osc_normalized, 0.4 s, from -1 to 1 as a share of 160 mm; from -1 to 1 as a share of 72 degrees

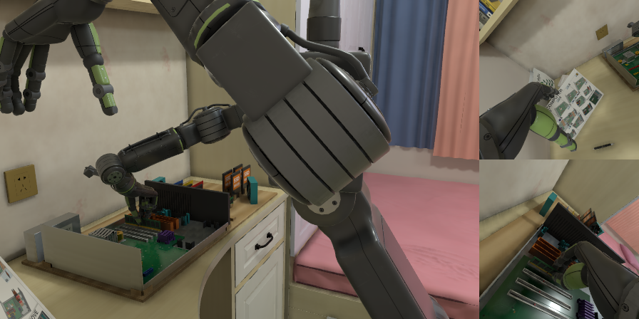R 553 -184 54, -1 -8 -100, -19 -98 8, 0, tips 15 40 124, 24 55 126, 6 55 125, -10 43 56, -22 42 51. L 284 429 473, 0 -2 -100, -100 0 0, 96, tips 15 12 123, 21 -106 124, 4 -106 125, -13 -107 122, -28 -104 102. Base. Camera -54 852 531, 27 -93 -25, -96 -28 -1

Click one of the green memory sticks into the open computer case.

[-0.002, 0.007, -0.020, 0.000, 0.000, 0.000, 1.00, 0.063, 0.257, -0.238, -0.039, -0.148, -0.097, -0.013, -0.139, -0.106, 0.001, -0.002, 0.008, 0.003, -0.004, 0.011, 0.000, 0.000, 0.000, 0.000, 0.000, 0.000, -1.00, 0.000, 0.000, 0.000, 0.000, 0.000, 0.000, 0.000, 0.000, 0.000, 0.000, 0.000, 0.000, 0.000, 0.000, 0.000, 0.000, 0.000, 0.000]
